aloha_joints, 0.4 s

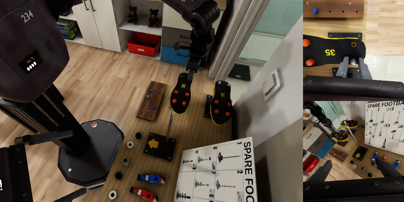R joints -38 56 67 144 -71 22 -80, 370 -241 335, 53 64 -56, 56 -76 -32, 110. L joints 101 32 -117 65 -75 17 115, 599 273 150, 0 0 -100, 13 99 0, 24. Torso joints 737. Base. Camera 551 -282 669, -15 57 -81, 97 25 0
[1.761, 0.566, -2.037, 1.141, -1.302, 0.291, 2.015, 0.22, -0.662, 0.976, 1.176, 2.517, -1.235, 0.377, -1.388, 1.00, 0.737, 0.000, 0.000, 0.000]

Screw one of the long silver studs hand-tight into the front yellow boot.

[1.758, 0.564, -2.030, 1.131, -1.310, 0.291, 2.191, 0.08, -0.660, 0.978, 1.178, 2.517, -1.236, 0.378, -1.385, 1.00, 0.736, 0.000, 0.000, 0.000]
